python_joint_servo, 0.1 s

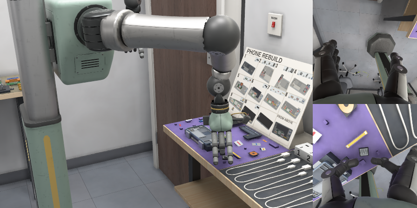R joints 94 55 -121 116 -68 -13 -91, 427 -319 23, 2 -9 -100, -51 -86 7, 26, tips 0 -23 129, 23 103 129, 0 21 130, -23 101 131. L joints 148 67 -136 132 -84 20 -122, 379 349 255, 0 0 -100, 0 -100 0, 126, tips 0 76 145, 23 -74 147, 0 -74 147, -23 -74 147. Torso joints 708. Base. Camera -225 -1324 632, 36 87 -34, 92 -40 -4
right.servo_j([1.640, 0.968, -2.111, 2.018, -1.182, -0.229, -1.592])
right.gripper.move(0.026)
right.move_thumb(0.000, -0.023, 0.129)
right.move_index(0.023, 0.103, 0.129)
right.move_middle(0.000, 0.021, 0.130)
right.move_ring(-0.023, 0.101, 0.131)
left.servo_j([2.584, 1.175, -2.376, 2.313, -1.462, 0.357, -2.133])
left.gripper.move(0.126)
left.move_thumb(0.000, 0.076, 0.145)
left.move_index(0.023, -0.074, 0.147)
left.move_middle(0.000, -0.074, 0.147)
left.move_ring(-0.023, -0.074, 0.147)
torso.move(0.708)
base.move(0.000, 0.000, 0.000)

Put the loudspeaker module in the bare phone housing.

right.servo_j([1.639, 0.965, -2.106, 1.971, -1.183, -0.172, -1.634])
right.gripper.move(0.028)
right.move_middle(0.000, 0.023, 0.130)
right.move_ring(-0.023, 0.104, 0.128)
